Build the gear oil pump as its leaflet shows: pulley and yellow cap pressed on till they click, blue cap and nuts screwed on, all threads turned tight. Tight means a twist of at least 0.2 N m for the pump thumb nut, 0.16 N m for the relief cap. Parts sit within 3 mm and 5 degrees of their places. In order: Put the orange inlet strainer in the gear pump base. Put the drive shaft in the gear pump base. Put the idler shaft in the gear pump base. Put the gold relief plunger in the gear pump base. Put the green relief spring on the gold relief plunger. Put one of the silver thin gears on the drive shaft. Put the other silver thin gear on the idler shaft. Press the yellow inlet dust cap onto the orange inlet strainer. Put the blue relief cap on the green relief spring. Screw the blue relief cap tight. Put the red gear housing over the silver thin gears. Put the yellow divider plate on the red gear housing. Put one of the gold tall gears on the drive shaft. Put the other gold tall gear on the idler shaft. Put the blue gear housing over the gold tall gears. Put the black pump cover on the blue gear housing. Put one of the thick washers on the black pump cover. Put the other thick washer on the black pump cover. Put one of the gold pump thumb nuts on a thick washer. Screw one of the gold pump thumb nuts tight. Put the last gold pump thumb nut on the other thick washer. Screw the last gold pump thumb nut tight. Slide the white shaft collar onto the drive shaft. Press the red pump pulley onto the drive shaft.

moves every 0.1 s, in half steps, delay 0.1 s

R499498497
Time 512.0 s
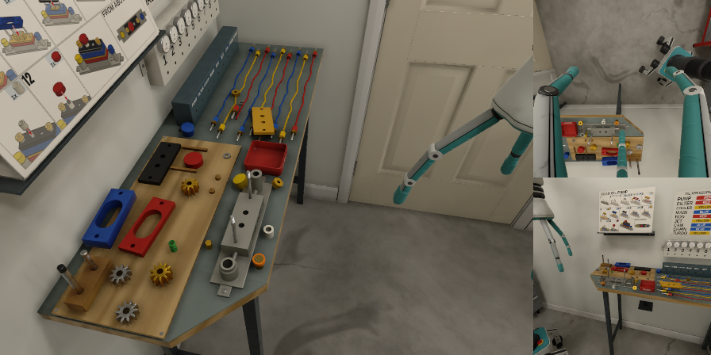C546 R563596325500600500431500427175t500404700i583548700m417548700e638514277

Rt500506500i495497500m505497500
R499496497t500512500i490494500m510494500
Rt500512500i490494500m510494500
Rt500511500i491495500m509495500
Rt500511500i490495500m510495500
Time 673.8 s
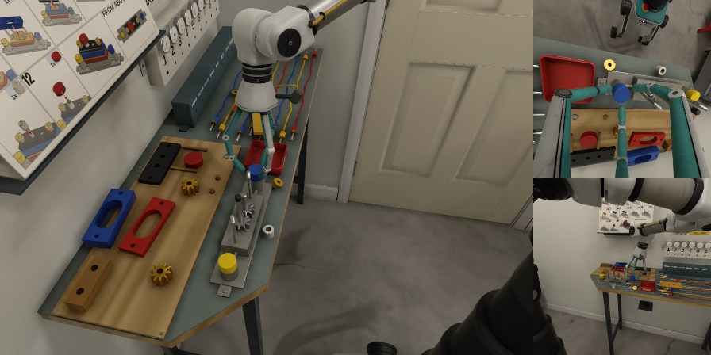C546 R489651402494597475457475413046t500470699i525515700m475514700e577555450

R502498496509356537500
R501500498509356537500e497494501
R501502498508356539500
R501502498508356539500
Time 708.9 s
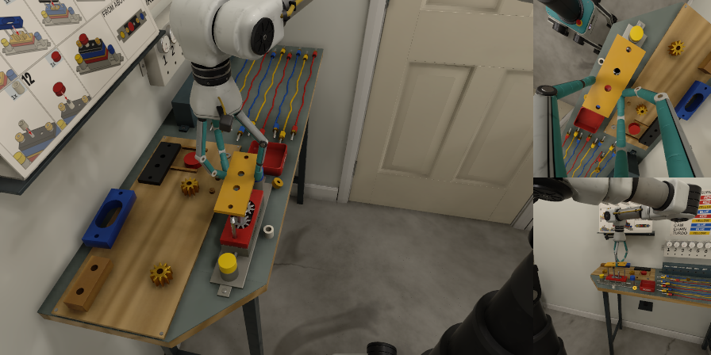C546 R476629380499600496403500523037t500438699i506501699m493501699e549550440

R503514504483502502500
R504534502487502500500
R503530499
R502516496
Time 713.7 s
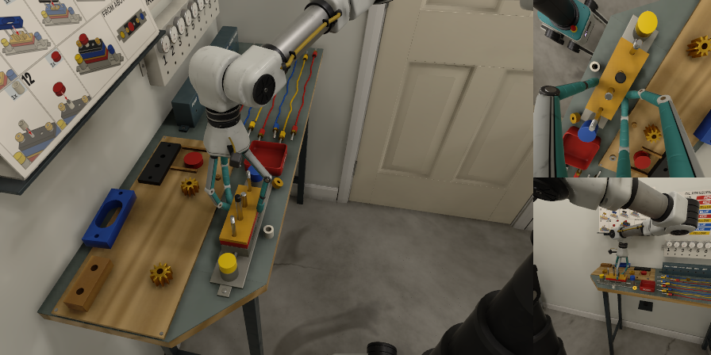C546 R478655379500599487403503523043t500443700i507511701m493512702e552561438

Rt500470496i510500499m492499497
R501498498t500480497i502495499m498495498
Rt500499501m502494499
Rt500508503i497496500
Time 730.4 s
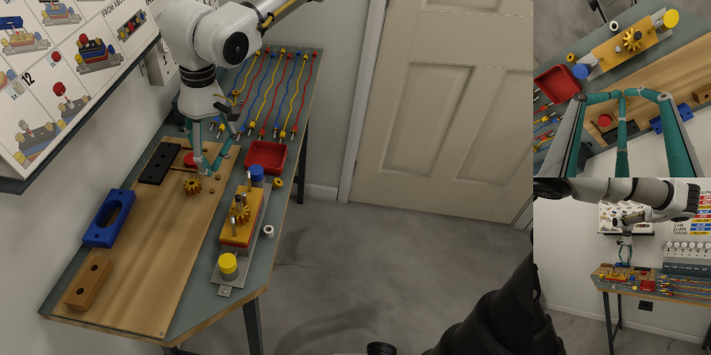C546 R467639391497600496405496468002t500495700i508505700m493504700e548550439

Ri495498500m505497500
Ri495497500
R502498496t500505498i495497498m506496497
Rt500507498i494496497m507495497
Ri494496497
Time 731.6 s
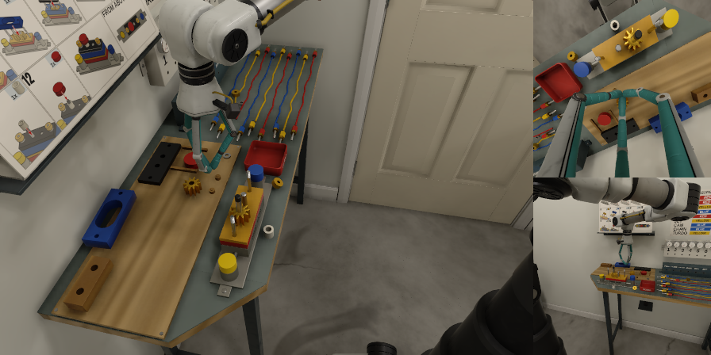C546 R466636392496600497406495466015t500485699i512507699m489507699e547549439

R450510537501474503500t500485500
R441544541503470504500i506503500
R445572538504470502500
R452588533504474502500
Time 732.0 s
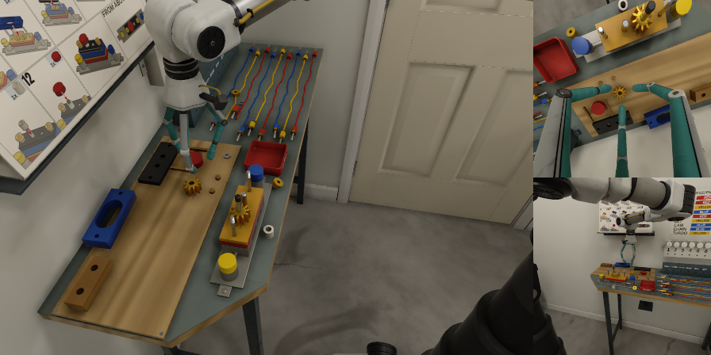C546 R456642399496600497413495451046t500470699i525515699m474515699e543552435

R464582524504480502500e474532472
R478568515501488503500
R489542508501494503500
R499520502
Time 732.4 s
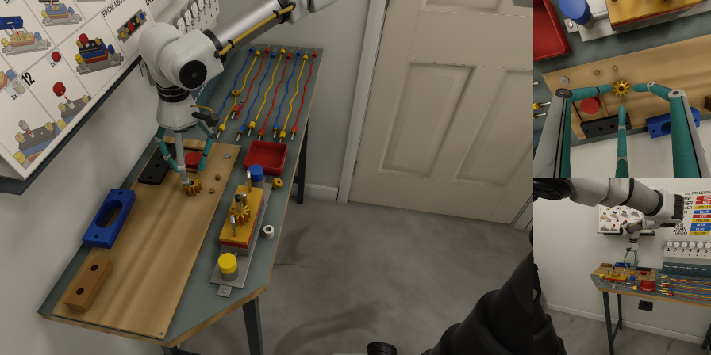C546 R451654402496600497418495443046t500470699i526515699m474515699e539556432

hold
hold
R501498498
hold
hold
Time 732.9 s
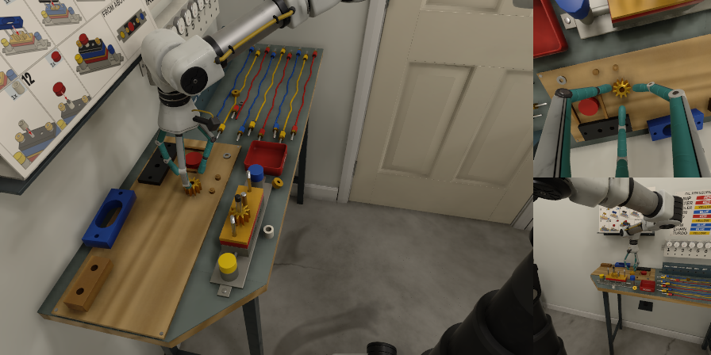C546 R451655403495600497418494443046t500470699i526515699m474515699e539557431

hold
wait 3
R505498496502512496500
R507500495504522493500
R508502493505532491500
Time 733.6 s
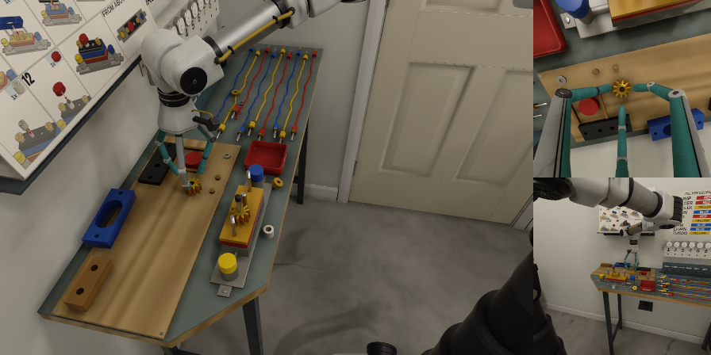C546 R451656403496600498416495446046t500470699i526515699m474515699e538557430

R507502495504532493500
R506508497503524495500
R505512498
R504520497
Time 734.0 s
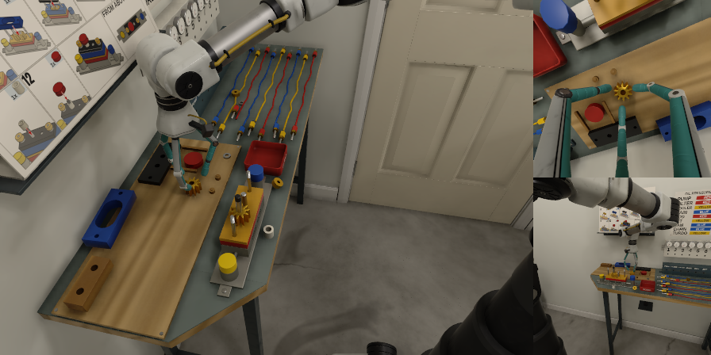C546 R452657402500600500408500460046t500470699i526515699m474515699e537558429

R502522496
R502520496
R501514498
R501506498
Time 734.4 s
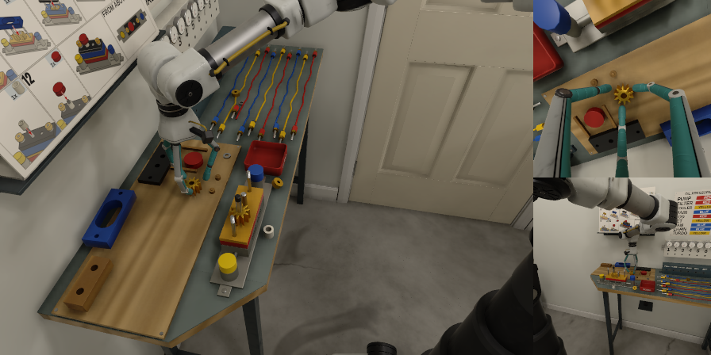C546 R452661402500600500408500461046t500470699i526515699m474515699e537560428

hold
hold
hold
Rt500505500i496498500m504498500
R502498496
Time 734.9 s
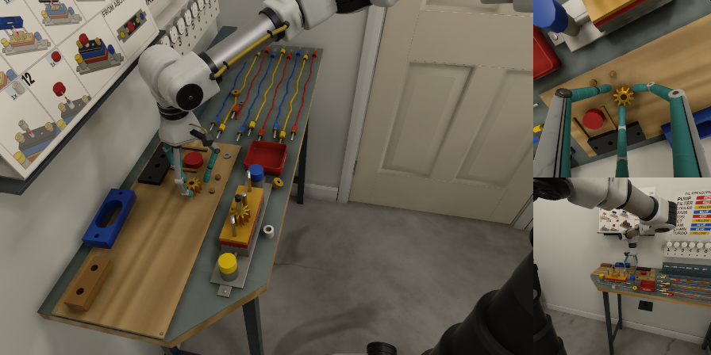C546 R452662402500600500408500461045t500471699i525514699m475515699e536561428

Ri496498500m504498500
Rt500505500i496498500m504498500
R501498498i496498500m500500501
Rt500504500i500501500m499500500
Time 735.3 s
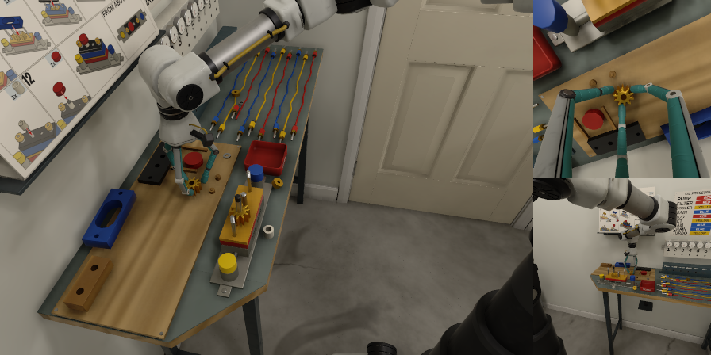C546 R452662402500600500408500461034t500478699i521512700m478512700e536561428

Rt500504500i501501500m499501500
Rt500504500
Rt500504500
Rt500505500
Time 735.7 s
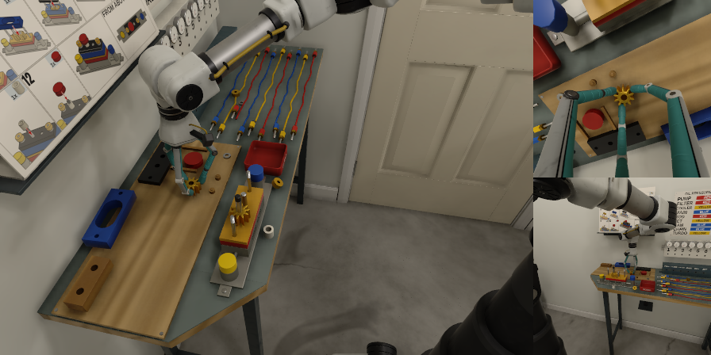C546 R452662402500600500408500461033t500482699i522513700m477513700e536561427

Rt500502499i496498499m504498499
R504494497t500507497i488493496m512493496
R507480495t500513495i480488493m520489493
R512458491500498500500t500515494i480488493m519489493
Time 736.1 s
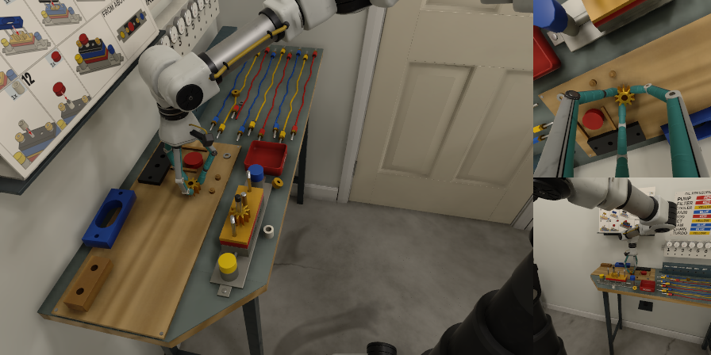C546 R453661402500600500408500461027t500485698i519511699m480511699e537560428

R525430479500492500500t500515495e516464525
R542410466500488500500m518489494
R562400454500484500500i482487493
R576400444500480500500
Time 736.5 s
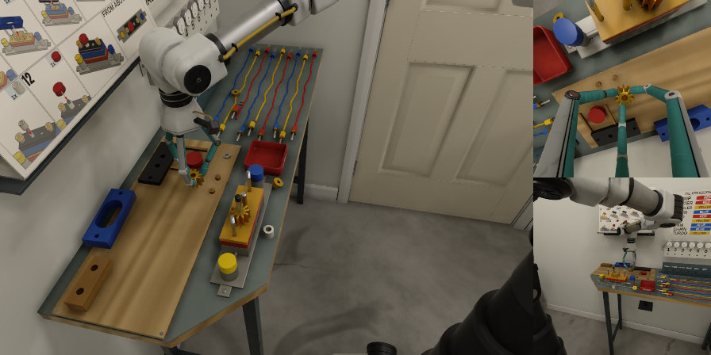C546 R458648398500600500410500455025t500486698i519511699m481511699e541554433

R588410434500476500500
R594424428501474498500
R597450423501472498500e532478524
R593474425499474497500
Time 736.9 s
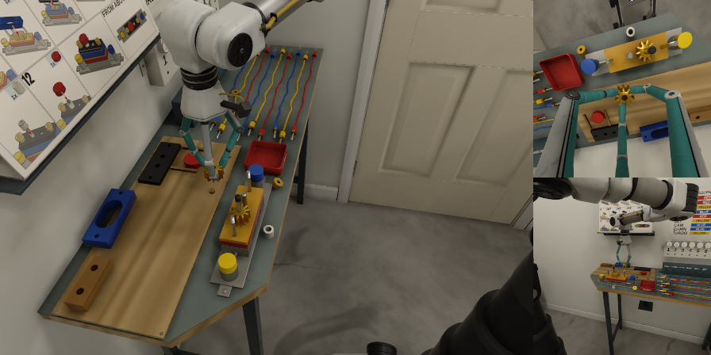C546 R473635387499600501418500443025t500486698i519511699m481511699e548549439

R577500442499478497500m517488494
R554512459498486499500
R530514478
R513508489
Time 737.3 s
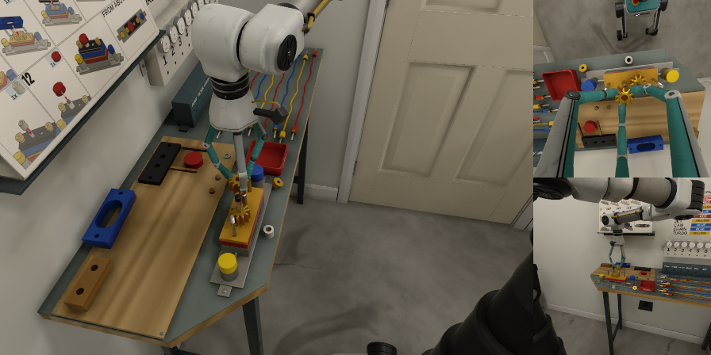C546 R484636379500600500424500435025t500486698i519511699m481511699e550549441

hold
hold
hold
Rt500513496i482486493m516487494
hold
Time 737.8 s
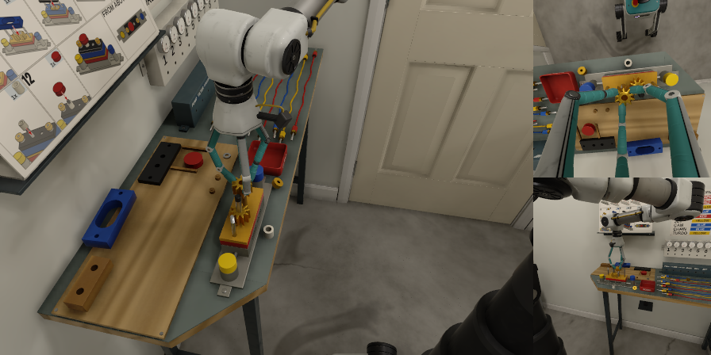C546 R485637379500600500424500435025t500486698i519511699m481511699e550550441

hold
R504500497500498500500
R504504500497498501500
R506508501496498503500
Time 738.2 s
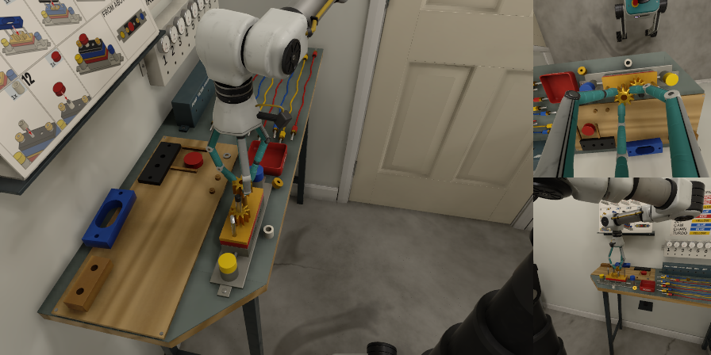C546 R485637379500600500425500434025t500485698i519510699m481510699e551550441

R504508502496500503500
R503510499i484487493
R501510498
R502510496
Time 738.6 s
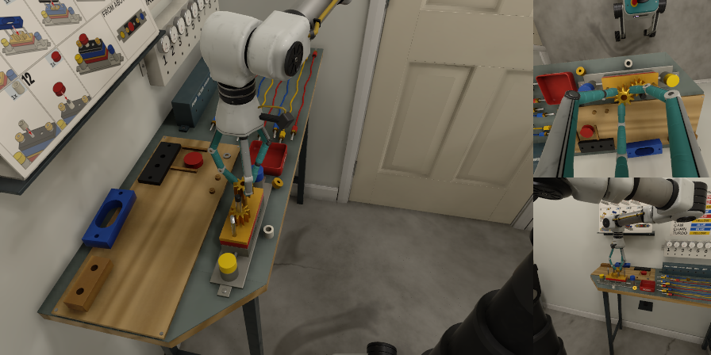C546 R485639379499600498425498434025t500485698i519510699m481510699e552551441

R502506496
hold
hold
hold
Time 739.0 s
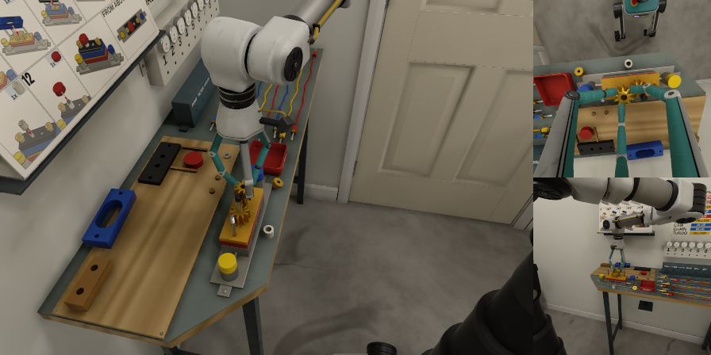C546 R485641379499600498425498434025t500485699i519510699m481510699e552551441

R502510496
R502522496i484486493m515488494
R502528496
R501522498
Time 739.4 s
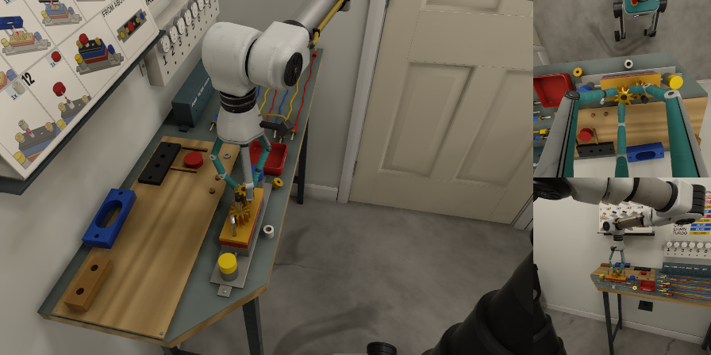C546 R485644379499600498425498434026t500485699i519509699m481510699e552553441

R502512496
R504504497
hold
hold
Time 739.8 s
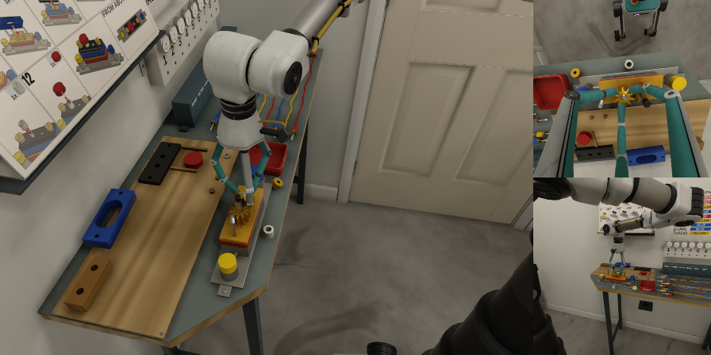C546 R485646379499600498425498434026t500485699i519509699m481509699e552554441

hold
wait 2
Rt500507497i492493497m507493497
Rt500501500i500500501m500500501
Rt500499500i501501500m499501500
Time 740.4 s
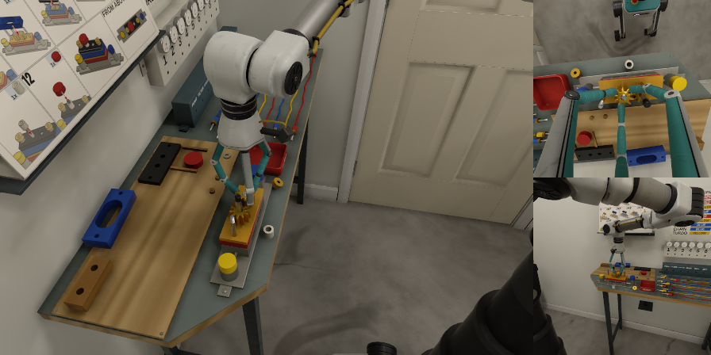C546 R485646379499600498425498434026t500484699i519509699m480509699e552554441

R501496498t500499500i501501500m499501500
Rt500498500i502501499m499501499
Rt500498500m498501500
Rt500494500i502502500m497502500
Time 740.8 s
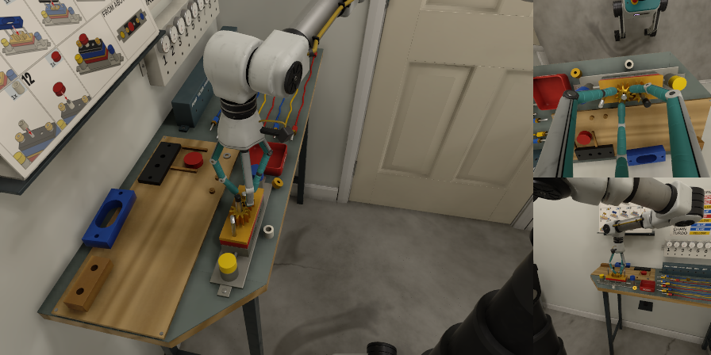C546 R485646379499600498425498434032t500481699i522511699m479511699e552554441

R502494496t500494500m499501500
R501478494501492503500t500495501i500501501
R501460494501482503500m501501501
R498444492503464506500
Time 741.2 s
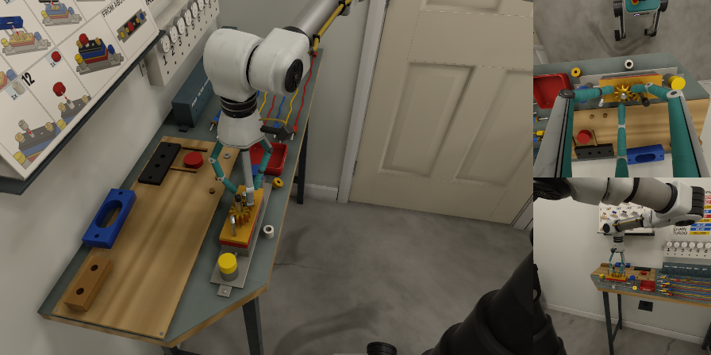C546 R485643379498600498427497431038t500475700i522513699m477512699e552553441

R493438492505452507500e502466508
R485444494504444509500e502464508
R478456499504444509500
R467472502506442510500
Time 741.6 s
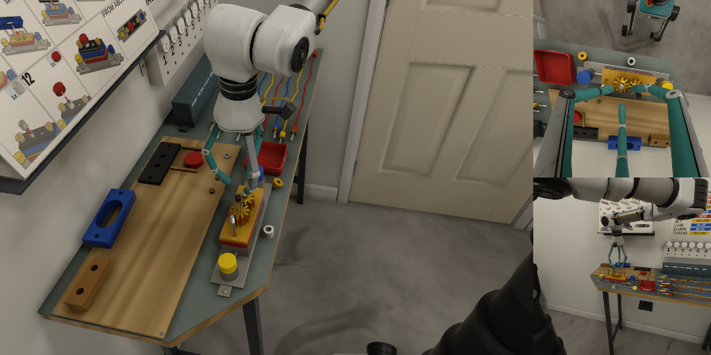C546 R482634378493600499451496413038t500475700i522512700m478513700e552547442

R454482505509436512500
R438494505513426514500
R423504503515418515500t500499500
R410518501518414517500
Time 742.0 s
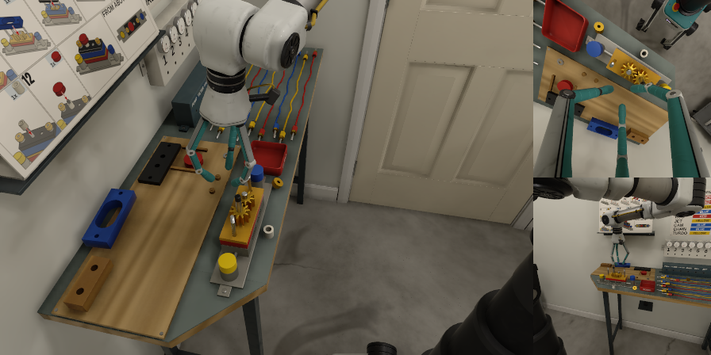C546 R474632379487599501485499401038t500475700i522512700m478513700e550546441

R402528499520412518500e460506473
R399538497524412518500e454508468
R394542497525412516500
R391546495528412515500
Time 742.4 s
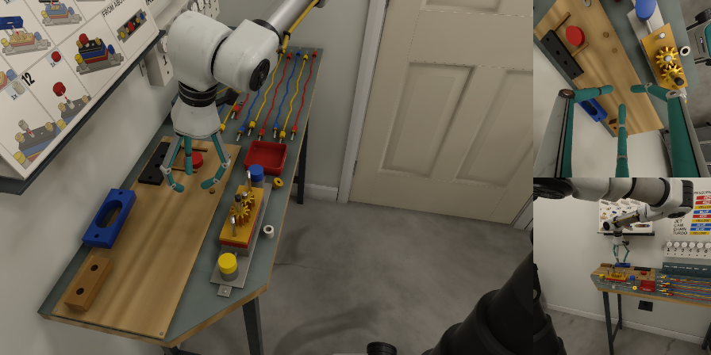C546 R454638380476597503541513410039t500474700i522512700m478513700e540548434

R388550496530412516500
R387552495533414515500
R386554497534416516500
R390552497535420515500e443520437
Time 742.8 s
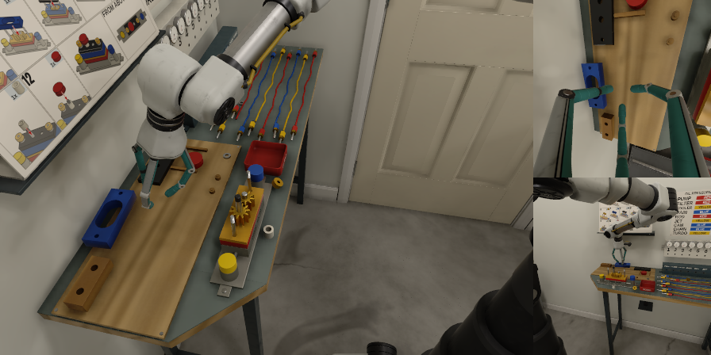C546 R434647379466594505578531445039t500474700i522512700m478513700e530551425

R399552497532428513500e448520437
R424546497526444510500e460518448
R449538497519462508500
R476522498
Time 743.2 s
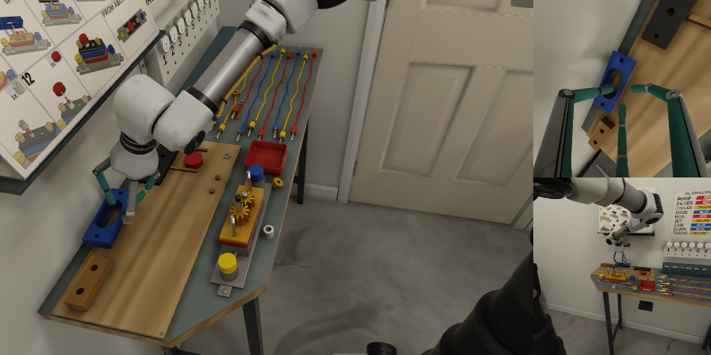C546 R418656379458591507589542482039t500474700i522512700m478513700e523554415

hold
R500500500
hold
hold
hold
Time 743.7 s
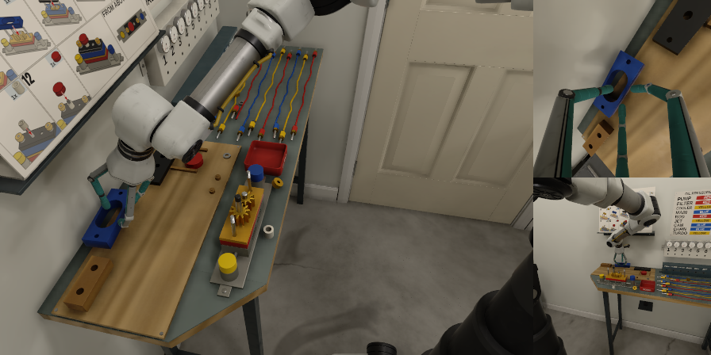C546 R417657379457590507589544485039t500474700i522512700m478513700e522555414

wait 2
R502502496t500506500i495498500m505497500
R504506497
R504512497t500502500i499499500m502499500
R504516497t500508498i491494497m509494497
R502520496t500501500i499499500m501499500
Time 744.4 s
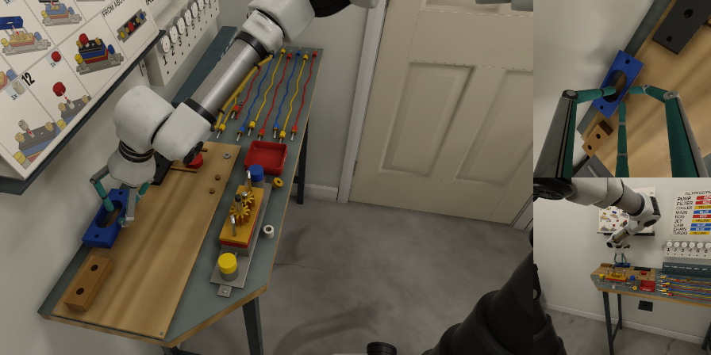C546 R417659379457590507589544485030t500478700i518511699m482511700e522556414

R502520496
R501518498
R501514498t500499500
R502508496
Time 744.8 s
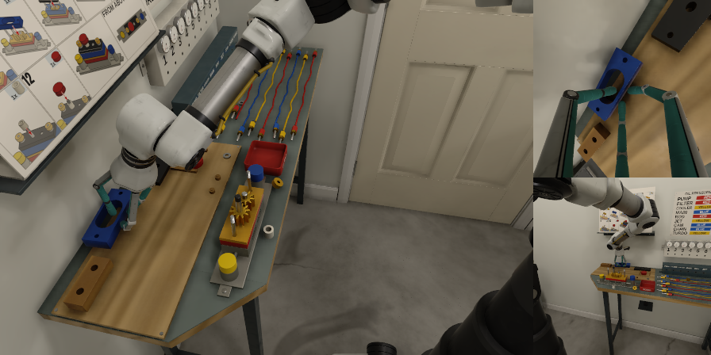C546 R417662379457590507589544485026t500480700i517509699m483509700e522558413

R502504496
R502500496502500501500
hold
hold
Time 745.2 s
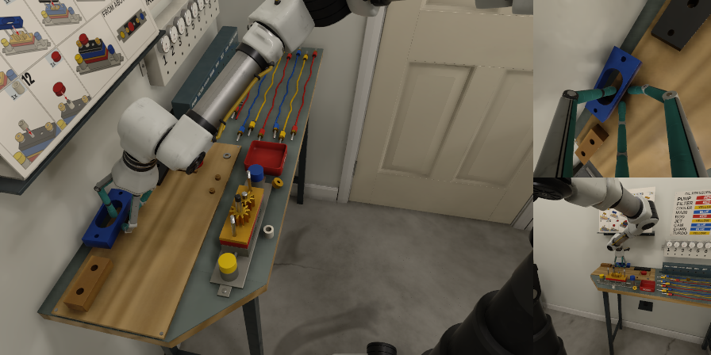C546 R417664379457590507589544486026t500480700i517509699m483509700e522559412

hold
R505498498501500498500
R511496497499500497500
R515496497498500495500
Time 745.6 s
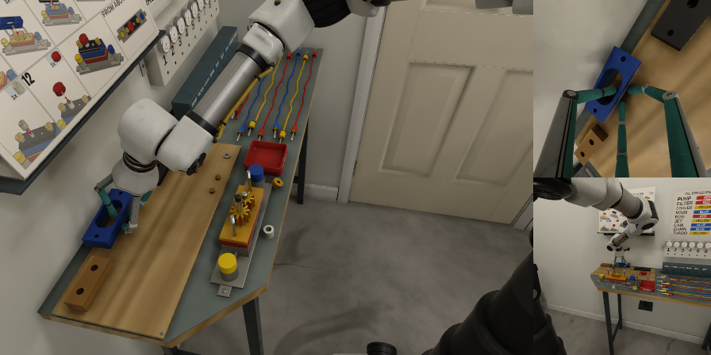C546 R417664379457590507589543486026t500480700i517509699m483509700e522559412

R519494494498500495500
R524494493498500492500
R532494492499500490500
R539494492498500487500
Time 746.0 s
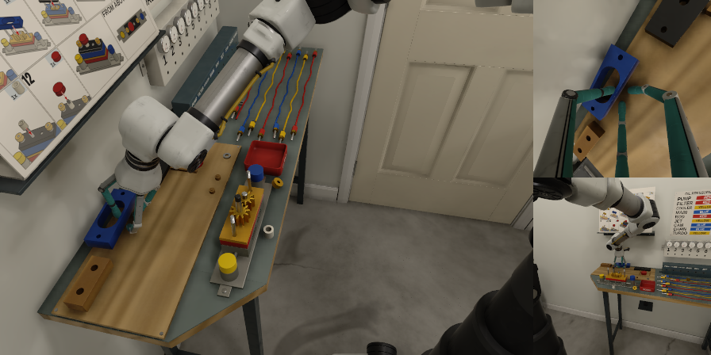C546 R420664379460592506590540485027t500478700i517509699m483509700e522558413

R542494491499500486500t500502499
R542496491499500486500t500503499
R539496492499500486500
R534496491498500487500
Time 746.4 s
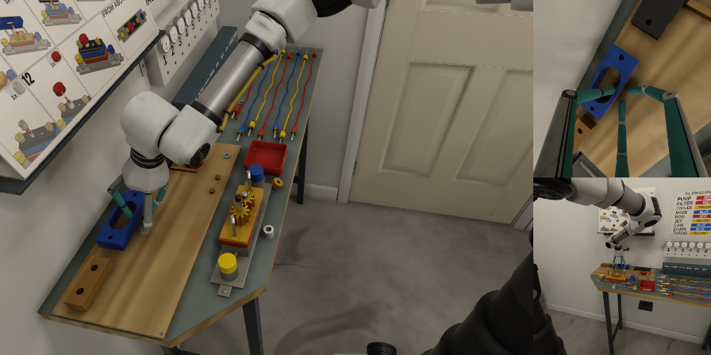C546 R428663377469595505594532485027t500479700i517509699m483509700e523555415

R529494493498500487500t500503499
R522496494
R514496496
R506494497t500503500
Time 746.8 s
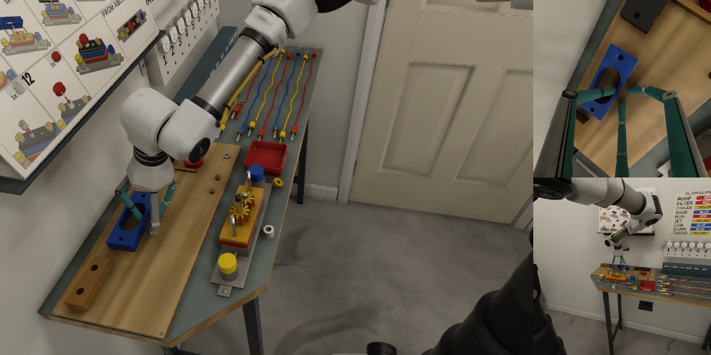C546 R432663377474596504595527485026t500480699i517509699m483509700e523554416

R501488498501500498500
R498476499499500497500
R498466499500500496500
R498462499498500495500
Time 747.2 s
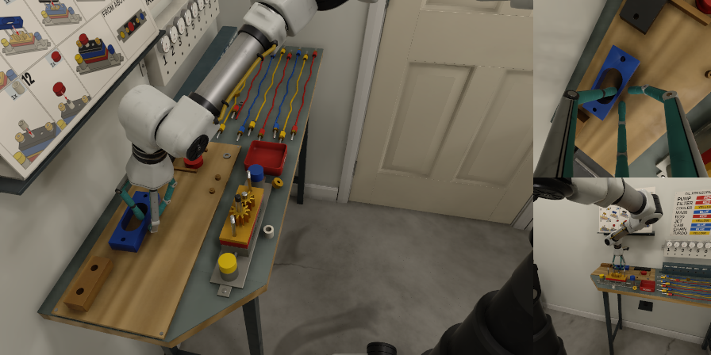C546 R432660377475597504596525485024t500482699i517509699m483509700e523552416

R499464497498500495500t500498500e491476495
hold
R502486496
hold
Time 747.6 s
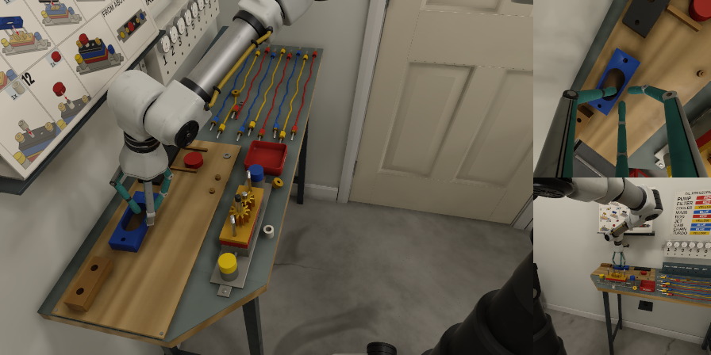C546 R432656377478597503596523484026t500480699i517509699m483509700e522549416

hold
hold
hold
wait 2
Rt500487501i492496500m508495500
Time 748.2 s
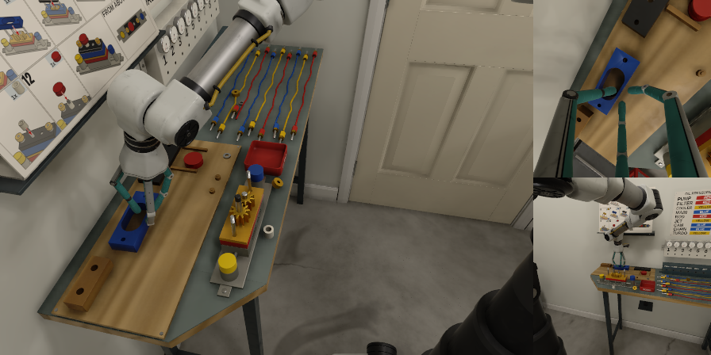C546 R432656377478597503596523484026t500480699i517509699m483509700e522549416

Rt500482503
Rt500482503i492495500m509495500
Rt500482502i494497500m506497500
Rt500481501
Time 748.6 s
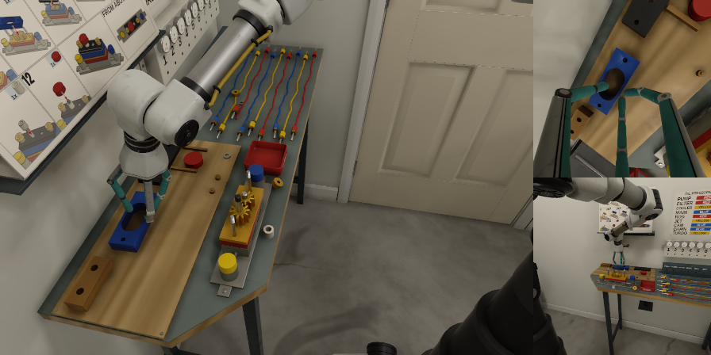C546 R432656377478597503596523484026t500459703i508504700m493504700e522549416

Rt500481500i498499500
Rt500481499
Rt500483499
Rt500484498
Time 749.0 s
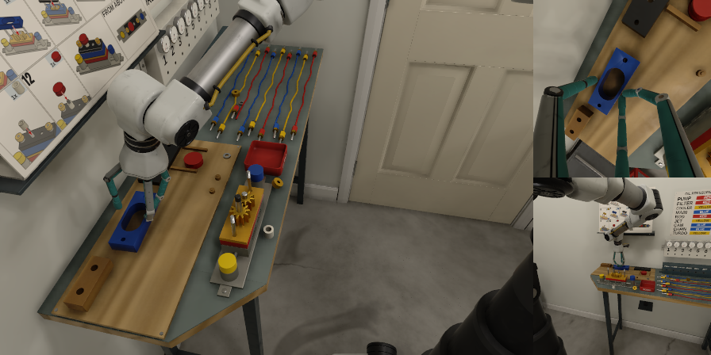C546 R432656377478597503596523484041t500433702i506504700m494503700e522549416

Rt500488498
Rt500493498
hold
hold
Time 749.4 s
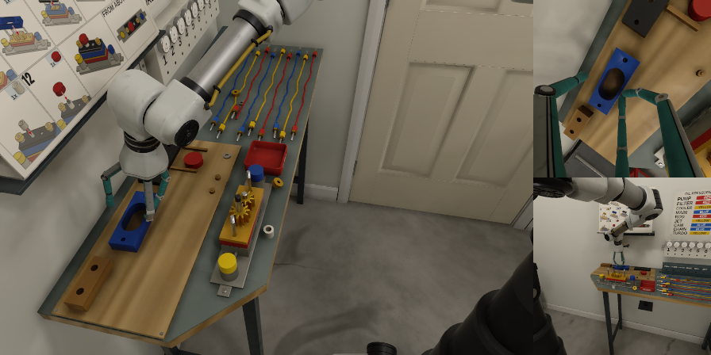C546 R432656377478597503596523484049t500421700i506504700m494503700e522549416

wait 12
R502512496501502498500
R503526495502502496500
R503538495
R503538495
